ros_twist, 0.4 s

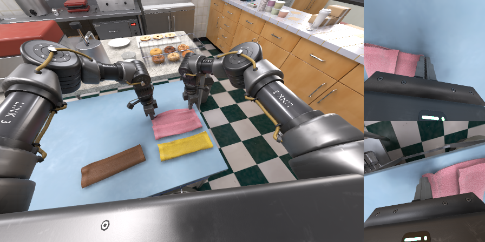R 631 -111 856, -5 -1 -100, -98 -19 5, 0. L 573 124 856, -6 -1 -100, 98 19 -6, 3. Base. Head -6 54. Camera 122 -7 1423, 58 -6 -81, -10 -100 0

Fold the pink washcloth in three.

right_twist: {linear: {x: 0.011, y: 0.002, z: 0.027}, angular: {x: 0.00, y: 0.02, z: 0.00}}
right_gripper: {position: 0.018}
left_twist: {linear: {x: 0.000, y: 0.000, z: 0.000}, angular: {x: 0.00, y: 0.00, z: 0.00}}
left_gripper: {position: 0.001}
cmd_vel: {linear: {x: 0.000, y: 0.000}, angular: {z: 0.000}}
head: {pan: 0.00, tilt: 0.00}
